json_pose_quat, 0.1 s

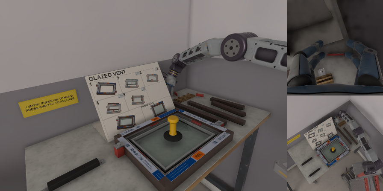R 1002 335 37, -8 52 -85, 99 14 -1, 59, tips 19 -37 147, 18 38 146, -18 37 147, -18 -37 147. Base. Camera 107 625 429, 91 -18 -37, -22 -97 -6
{"arm": {"position": [1.002, 0.335, 0.037], "rotation": [0.207, -0.631, -0.726, -0.176], "gripper": 0.059, "thumb": [0.019, -0.037, 0.147], "index": [0.018, 0.038, 0.146], "middle": [-0.018, 0.037, 0.147], "ring": [-0.018, -0.037, 0.147]}, "base": [0.000, 0.000, 0.000]}

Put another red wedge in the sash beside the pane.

{"arm": {"position": [1.002, 0.335, 0.029], "gripper": 0.050, "thumb": [0.019, -0.032, 0.147], "index": [0.018, 0.033, 0.146], "middle": [-0.018, 0.033, 0.147], "ring": [-0.018, -0.033, 0.147]}}
